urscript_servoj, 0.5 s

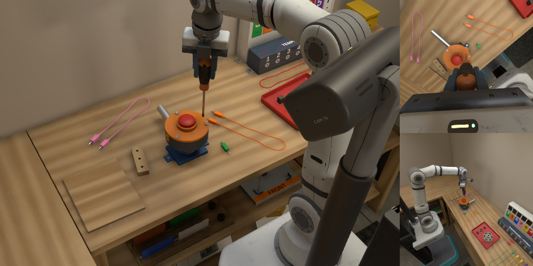R joints -4 5 103 0 72 -135, 497 29 1133, 1 0 -100, -65 -76 0, 31. Torso joints 469. Base. Camera -334 593 1920, 59 -39 -71, -53 -84 2
servoj([-0.0683, 0.0887, 1.7956, -0.0043, 1.2513, -2.3639])
rq_move(182)
set_torso([0.469])
set_base([0.000, 0.000, 0.0000])

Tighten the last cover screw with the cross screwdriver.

servoj([-0.0711, 0.0488, 1.8700, -0.0043, 1.2165, -2.3589])
rq_move(204)
set_base([0.000, 0.000, 0.0003])
